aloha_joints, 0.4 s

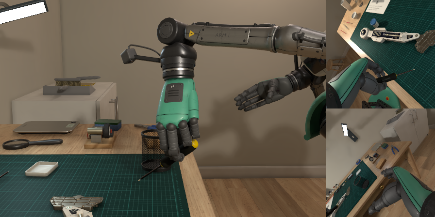R joints 81 37 -37 144 -127 75 -56, 467 51 913, 0 95 -32, 97 -8 -23, 96, tips 15 -12 123, 21 106 124, 4 106 125, -13 107 122, -28 104 102. L joints 63 130 -28 106 113 -104 109, 367 518 874, 8 -39 -92, 45 -81 38, 16, tips 16 -29 125, 24 -59 126, 7 -62 126, -10 -42 60, -22 -40 54. Torso joints 28. Camera -75 1028 1080, 67 -72 -18, -73 -69 0
[1.095, 2.274, -0.493, 1.857, 1.977, -1.811, 1.909, 0.17, 0.016, -0.029, 0.125, 0.024, -0.059, 0.126, 0.007, -0.062, 0.126, -0.010, -0.042, 0.060, -0.022, -0.040, 0.054, 1.422, 0.650, -0.646, 2.505, -2.215, 1.304, -0.986, 1.00, 0.015, -0.012, 0.123, 0.021, 0.106, 0.124, 0.004, 0.106, 0.125, -0.013, 0.107, 0.122, -0.028, 0.104, 0.102, 0.028]

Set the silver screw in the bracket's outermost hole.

[0.725, 2.309, -0.218, 1.715, 1.743, -1.811, 1.587, 0.02, 0.015, -0.036, 0.123, 0.023, -0.058, 0.125, 0.006, -0.058, 0.124, -0.010, -0.041, 0.060, -0.021, -0.040, 0.054, 1.424, 0.650, -0.644, 2.505, -2.212, 1.305, -0.986, 1.00, 0.015, -0.012, 0.123, 0.021, 0.106, 0.124, 0.004, 0.106, 0.125, -0.013, 0.107, 0.122, -0.028, 0.104, 0.102, 0.027]
